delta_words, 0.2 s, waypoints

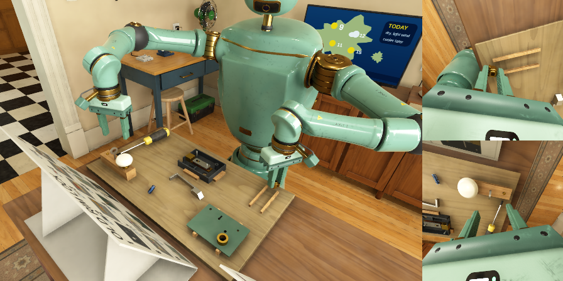R -274 423 655, 0 100 0, -97 0 25, 58. L 208 504 546, 0 100 0, -92 0 -40, 20. Base. Camera 551, 2 56 83, 100 -4 0

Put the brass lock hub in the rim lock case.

R right 0 L left 6 up 26 away 1 cw 2 close 20 B500500500
